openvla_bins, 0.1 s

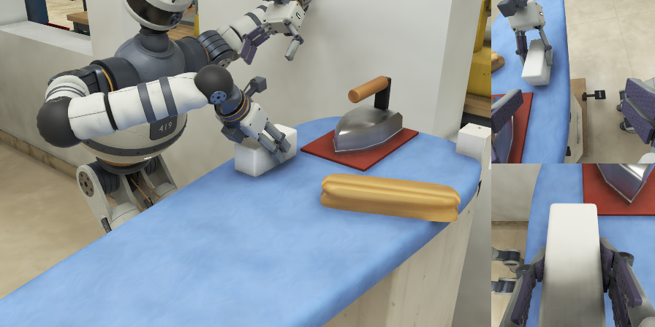R 46 -37 1165, 44 44 79, 76 29 -58, 58. L 45 -240 1298, -37 88 -29, -75 -10 65, 120. Camera 514, -1 -90 -44

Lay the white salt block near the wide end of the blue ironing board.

128 128 128 128 128 128 183 128 128 128 128 128 128 255
